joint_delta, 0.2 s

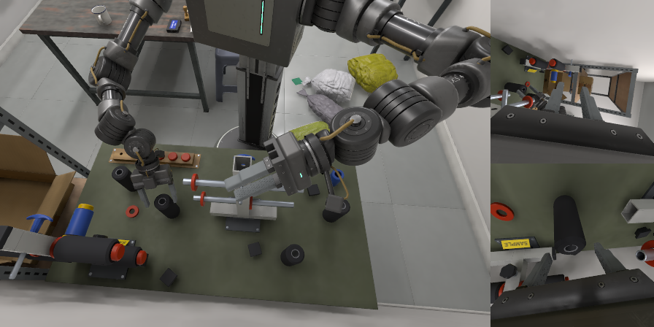R joints 57 18 -60 80 -59 -40 87, 658 -61 143, 48 32 -82, -55 84 0, 81. L joints 107 60 -99 107 -20 5 -4, 646 223 511, 63 -71 -30, 3 -36 93, 32. Torso joints 836. Base. Camera 771 290 884, -42 -17 -89, -38 92 0

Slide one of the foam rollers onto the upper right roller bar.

R478500481477559507455500 L500500500500500501501500 B500500500
